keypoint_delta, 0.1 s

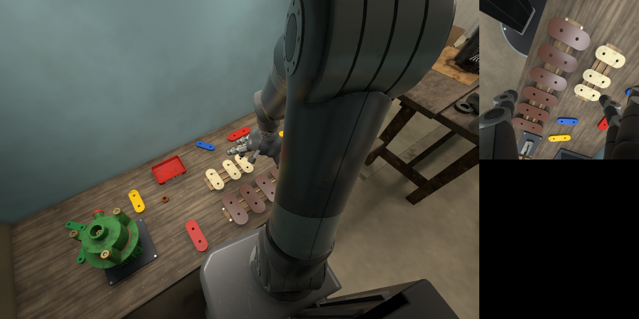R 81 671 450, 0 100 0, -83 0 56, 152, tips 0 -91 176, 30 124 157, 0 89 178, -30 124 157. Base. Head -23 55. Camera 852, 0 82 58, 100 0 0

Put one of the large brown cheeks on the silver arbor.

R482543474477500475520500526t500499500i500500500m500500500r500500500 B500500500
